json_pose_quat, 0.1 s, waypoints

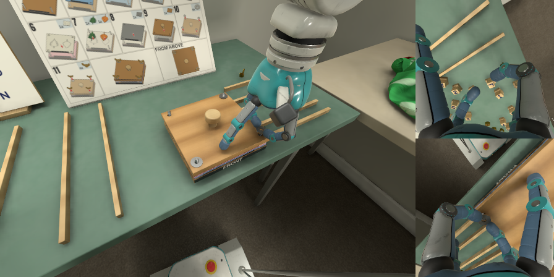R 311 -190 851, -1 5 -100, 99 14 0, 13, tips 0 -14 111, 79 0 120, 0 12 112, -79 0 120. L 295 343 929, 0 1 -100, -94 -34 0, 26, tips 0 20 111, 95 0 110, 0 -20 111, -90 0 114. Base. Head -20 50. Camera 149 -26 1076, 60 -22 -77, -34 -94 0
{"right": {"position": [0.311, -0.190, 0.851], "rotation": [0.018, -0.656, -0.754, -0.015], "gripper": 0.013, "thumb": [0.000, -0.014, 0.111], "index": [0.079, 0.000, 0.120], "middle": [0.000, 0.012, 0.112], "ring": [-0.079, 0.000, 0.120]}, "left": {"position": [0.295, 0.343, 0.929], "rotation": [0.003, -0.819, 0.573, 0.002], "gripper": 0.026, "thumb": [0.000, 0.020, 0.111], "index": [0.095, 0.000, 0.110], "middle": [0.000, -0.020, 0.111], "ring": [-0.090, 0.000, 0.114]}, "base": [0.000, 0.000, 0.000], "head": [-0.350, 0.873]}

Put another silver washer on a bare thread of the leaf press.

{"right": {"position": [0.310, -0.189, 0.845], "rotation": [0.020, -0.658, -0.752, -0.014], "gripper": 0.000, "thumb": [0.000, -0.011, 0.109], "middle": [0.000, 0.006, 0.108], "ring": [-0.080, 0.000, 0.119]}, "left": {"position": [0.295, 0.342, 0.930], "index": [0.096, 0.000, 0.109], "ring": [-0.093, 0.000, 0.111]}}
